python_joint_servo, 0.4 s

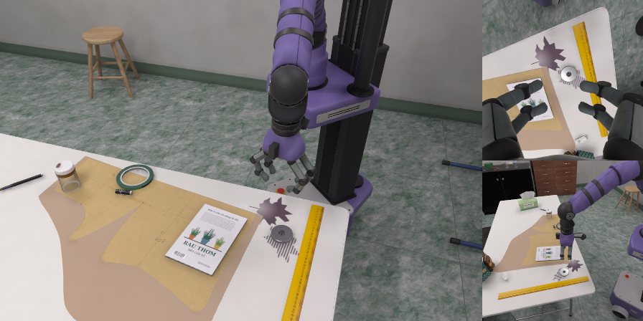R joints -47 43 6 76 -5 61 -63, 432 453 160, 0 0 -100, -45 89 0, 52, tips 18 -37 138, 18 32 131, -18 32 131, -18 -32 131. Torso joints 495. Camera 813 1013 773, -34 -69 -63, -89 45 -1
arm.servo_j([-0.819, 0.754, 0.108, 1.329, -0.084, 1.066, -1.101])
arm.gripper.move(0.052)
arm.move_thumb(0.018, -0.037, 0.138)
arm.move_index(0.018, 0.032, 0.131)
arm.move_middle(-0.018, 0.032, 0.131)
arm.move_ring(-0.018, -0.032, 0.131)
torso.move(0.495)

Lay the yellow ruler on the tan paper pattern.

arm.servo_j([-0.865, 0.957, 0.144, 1.065, -0.130, 1.127, -1.193])
arm.gripper.move(0.046)
arm.move_thumb(0.018, -0.032, 0.133)
arm.move_index(0.018, 0.029, 0.130)
arm.move_middle(-0.018, 0.029, 0.130)
arm.move_ring(-0.018, -0.029, 0.130)
